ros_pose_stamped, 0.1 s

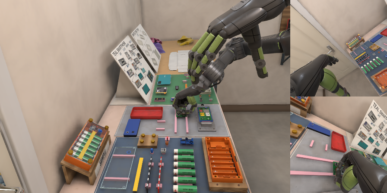R 491 -214 857, 6 6 -100, 91 -40 3, 1, tips 17 34 106, 19 57 108, 7 43 68, -10 41 61, -22 40 56. L 419 275 1214, 0 0 -100, -100 0 0, 96, tips 15 12 123, 21 -106 124, 4 -106 125, -13 -107 122, -28 -104 102. Base. Camera 507 700 1368, 14 -90 -42, -99 -12 -7
right_pose: {position: {x: 0.4908, y: -0.2137, z: 0.8566}, orientation: {x: -0.837, y: -0.546, z: -0.040, w: 0.011}}
right_gripper: {position: 0.0008}
right_thumb: {thumb_x: 0.0174, thumb_y: 0.0345, thumb_z: 0.1059}
right_index: {index_x: 0.0189, index_y: 0.0571, index_z: 0.1077}
right_middle: {middle_x: 0.0067, middle_y: 0.0434, middle_z: 0.0684}
right_ring: {ring_x: -0.0103, ring_y: 0.0413, ring_z: 0.0609}
right_little: {little_x: -0.0217, little_y: 0.0401, little_z: 0.0555}
left_pose: {position: {x: 0.4192, y: 0.2746, z: 1.2140}, orientation: {x: 0.707, y: -0.707, z: 0.000, w: 0.001}}
left_gripper: {position: 0.0960}
left_thumb: {thumb_x: 0.0151, thumb_y: 0.0120, thumb_z: 0.1231}
left_index: {index_x: 0.0211, index_y: -0.1057, index_z: 0.1242}
left_middle: {middle_x: 0.0040, middle_y: -0.1062, middle_z: 0.1253}
left_ring: {ring_x: -0.0125, ring_y: -0.1069, ring_z: 0.1215}
left_little: {little_x: -0.0281, little_y: -0.1044, little_z: 0.1022}
base: {forward: 0.0000, left: 0.0000, turn_left: 0.000}

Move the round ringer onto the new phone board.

right_pose: {position: {x: 0.4834, y: -0.2097, z: 0.8646}, orientation: {x: -0.837, y: -0.546, z: -0.040, w: 0.011}}
right_gripper: {position: 0.0000}
right_thumb: {thumb_x: 0.0174, thumb_y: 0.0365, thumb_z: 0.1049}
right_index: {index_x: 0.0192, index_y: 0.0551, index_z: 0.1067}
right_middle: {middle_x: 0.0067, middle_y: 0.0434, middle_z: 0.0683}
right_ring: {ring_x: -0.0105, ring_y: 0.0415, ring_z: 0.0606}
right_little: {little_x: -0.0213, little_y: 0.0400, little_z: 0.0555}
left_pose: {position: {x: 0.4194, y: 0.2745, z: 1.2140}, orientation: {x: 0.707, y: -0.707, z: 0.000, w: 0.002}}
